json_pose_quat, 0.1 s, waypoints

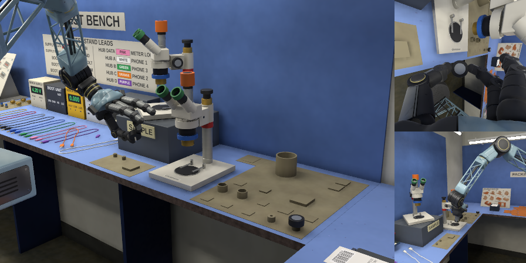R 753 172 159, 15 -75 -64, -12 -66 74, 33, tips 0 -30 175, 30 95 176, 0 26 177, -30 94 177. Base. Camera -322 -855 599, 78 56 -29, 58 -82 -2
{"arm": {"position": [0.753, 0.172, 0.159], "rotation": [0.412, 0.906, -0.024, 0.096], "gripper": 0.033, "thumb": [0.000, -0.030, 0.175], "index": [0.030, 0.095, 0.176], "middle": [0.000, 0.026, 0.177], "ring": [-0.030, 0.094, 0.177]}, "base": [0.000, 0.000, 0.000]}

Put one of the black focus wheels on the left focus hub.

{"arm": {"position": [0.782, 0.189, 0.158], "rotation": [0.449, 0.888, 0.033, 0.100], "gripper": 0.019, "thumb": [0.000, -0.011, 0.169], "middle": [0.000, -0.001, 0.167]}, "base": [-0.001, 0.000, 0.000]}
